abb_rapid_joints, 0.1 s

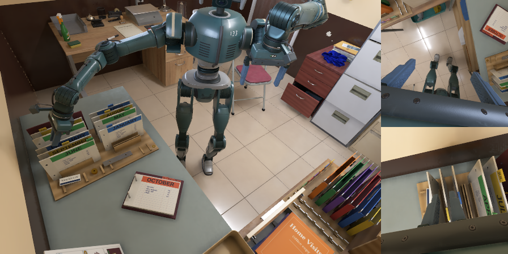R joints 69 66 -69 56 59 -66 -131, 535 -671 198, 28 -42 -86, -82 -57 1, 20. L joints 132 15 -112 68 -49 98 -133, 492 86 489, 0 0 -100, 0 -100 0, 110. Torso joints 469. Base. Camera 1090 -203 889, -68 8 -73, 4 100 8
T_ROB_R: MoveAbsJ [68.7,65.9,-68.7,55.6,59.1,-65.7,-130.7], vmax, fine, tool0;
T_ROB_R: g_MoveTo 19.7;
T_ROB_L: MoveAbsJ [132.5,15.2,-112.5,67.7,-49.1,97.9,-132.9], vmax, fine, tool0;
T_ROB_L: g_MoveTo 110.0;
Set_torso [468.5];
Set_base [0.0,0.0,0.0];

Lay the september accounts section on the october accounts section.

T_ROB_R: MoveAbsJ [67.7,64.9,-68.7,53.9,59.2,-64.2,-130.9], vmax, fine, tool0;
T_ROB_L: MoveAbsJ [132.4,15.1,-112.5,67.5,-49.1,97.9,-132.9], vmax, fine, tool0;
Set_base [0.1,0.1,0.0];
